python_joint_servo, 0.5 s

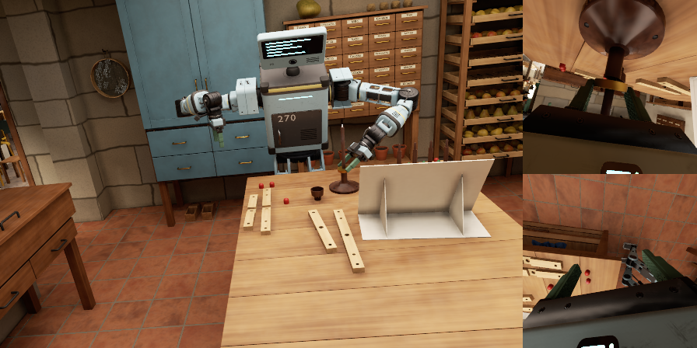R joints 11 88 27 135 99 -102 -65, 313 -394 1027, 0 0 -100, -94 -34 0, 110. L joints 96 65 -95 112 -66 25 -48, 486 181 903, 30 -76 -57, 93 37 0, 55. Torso joints 436. Base. Camera 2177 -84 1567, -93 -6 -36, -2 99 -11
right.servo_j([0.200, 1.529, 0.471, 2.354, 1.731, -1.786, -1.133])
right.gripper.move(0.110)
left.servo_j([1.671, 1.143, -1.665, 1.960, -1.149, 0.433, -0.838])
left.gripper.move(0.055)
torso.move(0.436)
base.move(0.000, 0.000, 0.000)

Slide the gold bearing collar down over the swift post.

right.servo_j([0.199, 1.532, 0.470, 2.352, 1.731, -1.783, -1.134])
left.servo_j([1.655, 1.136, -1.663, 1.949, -1.150, 0.422, -0.850])
left.gripper.move(0.045)
